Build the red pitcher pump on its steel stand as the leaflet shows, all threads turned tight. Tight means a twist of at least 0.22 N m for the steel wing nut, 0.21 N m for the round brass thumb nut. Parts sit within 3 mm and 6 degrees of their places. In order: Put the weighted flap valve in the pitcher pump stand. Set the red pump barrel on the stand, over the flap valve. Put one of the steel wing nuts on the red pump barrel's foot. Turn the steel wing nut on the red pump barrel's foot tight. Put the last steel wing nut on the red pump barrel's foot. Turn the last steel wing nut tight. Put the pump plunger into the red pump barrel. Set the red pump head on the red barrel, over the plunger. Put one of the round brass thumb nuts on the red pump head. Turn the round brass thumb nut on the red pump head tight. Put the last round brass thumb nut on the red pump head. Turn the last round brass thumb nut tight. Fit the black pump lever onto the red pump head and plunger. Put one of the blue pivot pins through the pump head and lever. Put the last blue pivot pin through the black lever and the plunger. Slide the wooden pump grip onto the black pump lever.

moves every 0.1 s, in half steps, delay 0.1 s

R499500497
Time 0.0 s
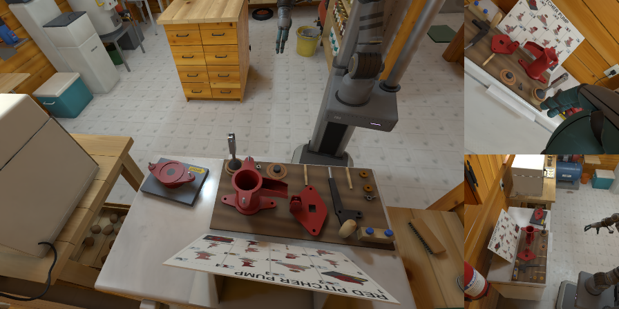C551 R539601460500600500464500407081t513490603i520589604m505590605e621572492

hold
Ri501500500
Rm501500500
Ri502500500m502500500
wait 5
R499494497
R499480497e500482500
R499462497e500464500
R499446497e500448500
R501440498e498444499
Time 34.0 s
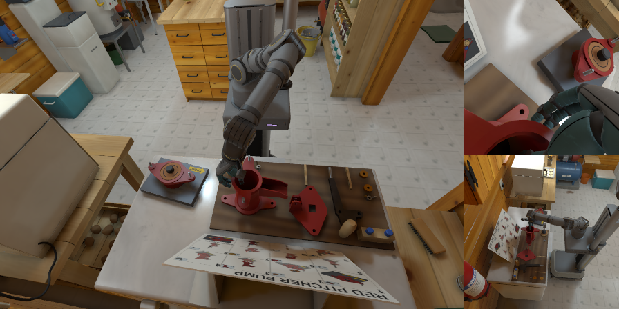C551 R490648339538592492410539521031t513518604i521562605m505562605e533581409

R500496500
R500488500
R498478499
R498472499
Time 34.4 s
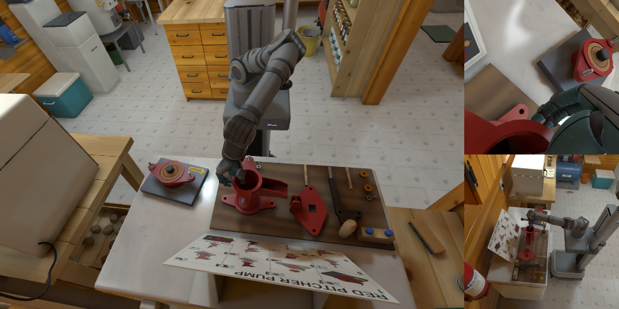C551 R490647339538592492410539521033t513517604i520562605m505562606e533581409

R497472501
R497480501
hold
hold
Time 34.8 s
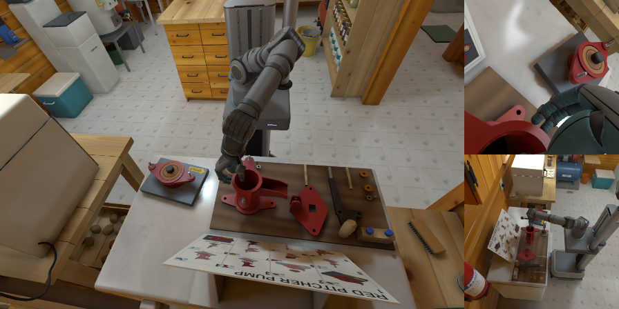C551 R490643339538592492410539521033t513517604i520562605m505562606e532580410

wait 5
R497500501
hold
hold
hold
R495486502503498503500
R492474503503494508500
R496464500502488511500
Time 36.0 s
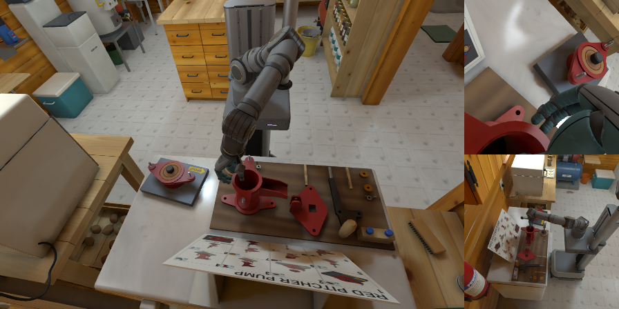C551 R490642339538592492410539521033t513517604i520562605m505562606e532580410

R503464499500484511500
R505474498499488508500
hold
hold
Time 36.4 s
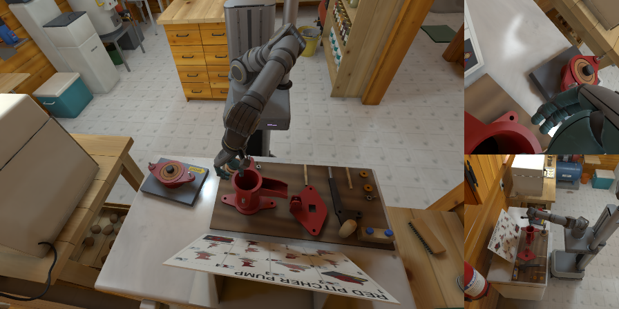C551 R490637340533594495407533515033t513517604i520562605m505562606e533578411

hold
R498500499
hold
R498508499
R499524497
R497542497499500497500
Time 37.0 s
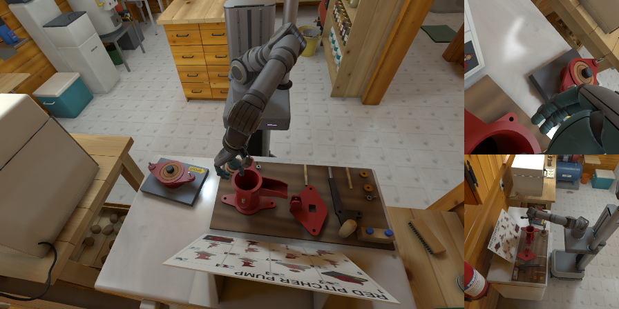C551 R490637339532595495406532514033t513517604i520562605m505562606e533578412

R497552497
R496554499
R497550501
R497544501
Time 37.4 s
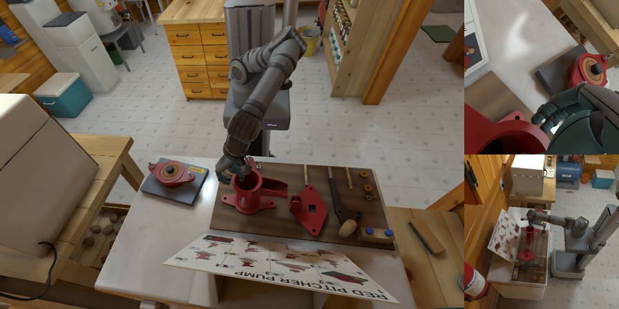C551 R490644339533594495407533514033t513517604i520562605m505562606e534580410

R500534500
R498524499
R498514499
hold
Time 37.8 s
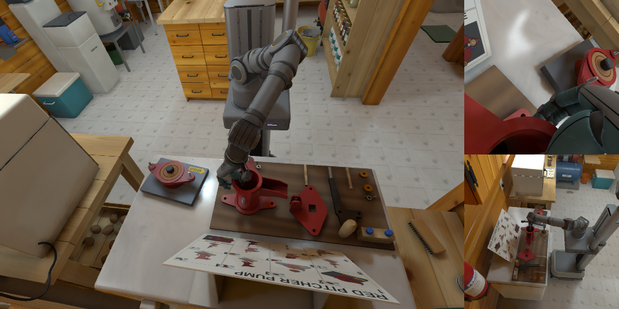C551 R490651339533594495407533514033t513517604i520562605m505562606e534582409

hold
hold
Rt500502500i500497500m500496499
Rt500504500i500495500m500494499
Ri500495500
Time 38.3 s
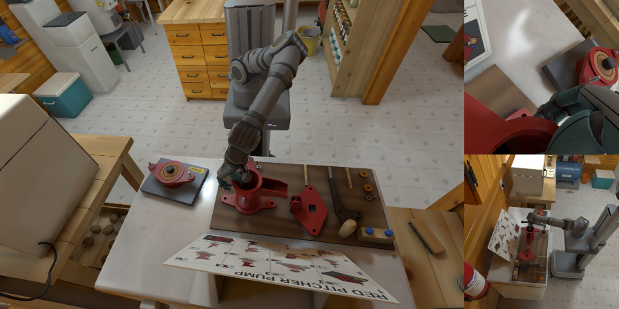C551 R490652339533594495407533514032t513517604i520562605m505561606e534582409

Rt500504500i500495500m500495500
Rt500503500i500495500m500496500
Rt500503500i500495500m500496500
Rt500503500i500495500m500496500
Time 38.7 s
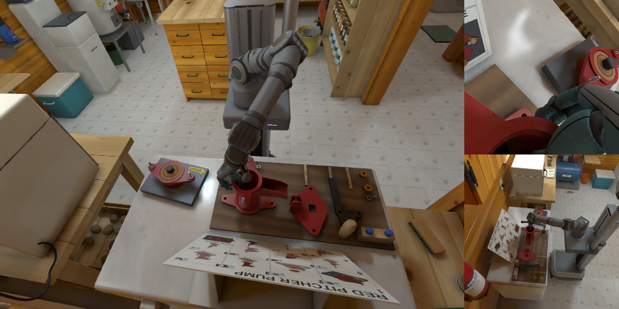C551 R490652339533594495407533514021t513521604i520555605m505555605e534582409

Rt500503500i500494500m500496500
Rt500503500i500494500m500496500
Rt500504500i499494500m500495500
Rt500504500i499494500m500496500
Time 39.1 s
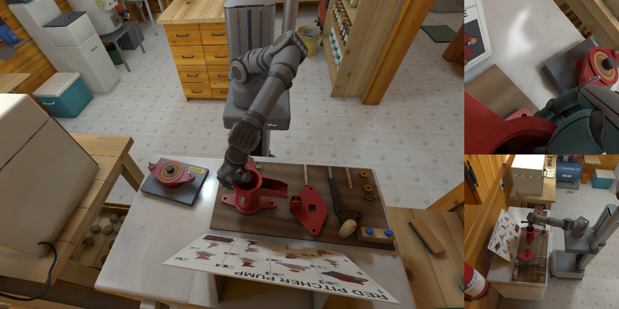C551 R490652339533594495407533514012t513524604i521549606m505550605e534582409

Rt500504500i500494499m500495500
Rt500504500i500499499m500495500
Rt500504500
Rt500504501m500501500
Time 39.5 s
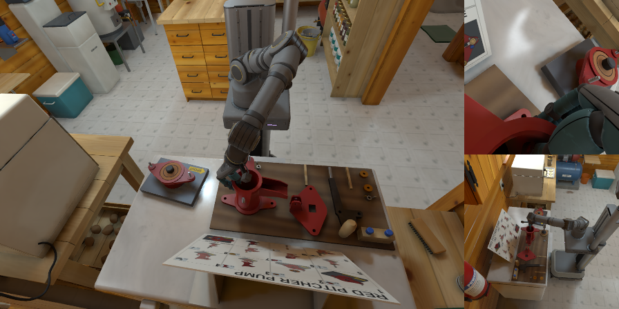C551 R490652339533594495407533514003t513529604i521545606m505545606e534582409

Rm500501499
Rt501515494i498492497m499491495
Rt504529483i496484492m499483490
R497500501t506537473i494478488m498477485
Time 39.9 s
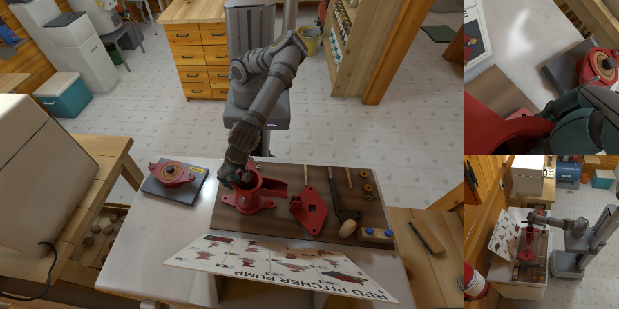C551 R490652339533594495407533514001t513532605i520546605m505546605e534582409

R499498502500500500500t506536475i495480489
R499496502
R500486500t505534478i495483491m498479487
R498474499t503528484i496486493m498482490
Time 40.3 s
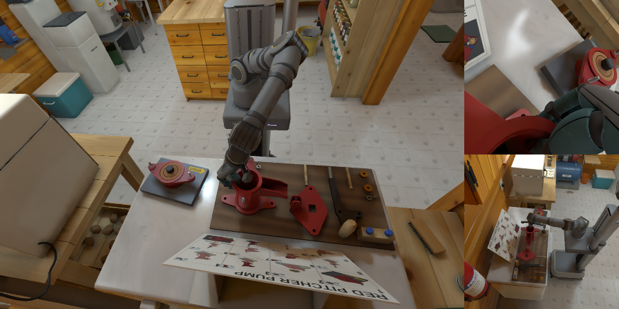C551 R490652339532595495406532514000t513533603i520543604m505545605e535583409

R496462500t504531482i495484492m498480488
R491452501t505534478i494482490m498478485
R480446503t505536476i493481490m497477484
R466442504498502495500t506536475i493481489m497477484e480484501
